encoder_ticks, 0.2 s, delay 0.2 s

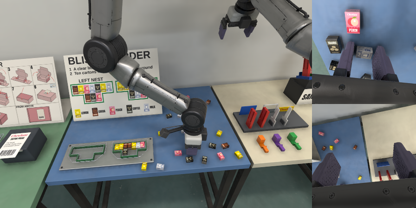R joints -24 3 -23 138 -15 -94 17, 269 -135 324, 37 0 -93, 0 -100 0, 94. L joints 6 21 -112 83 -3 -62 13, -40 85 17, 0 0 -100, 99 -16 0, 35. Torso joints 672. Base. Camera -456 207 576, 78 0 -63, -6 -100 -6
1775,2079,1784,3620,1880,979,2244,94,2113,2282,770,2997,2015,1342,2198,35,672,0,0,2048

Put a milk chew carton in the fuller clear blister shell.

1775,2078,1784,3620,1880,979,2244,94,2113,2282,770,2997,2015,1342,2198,19,672,0,0,2048
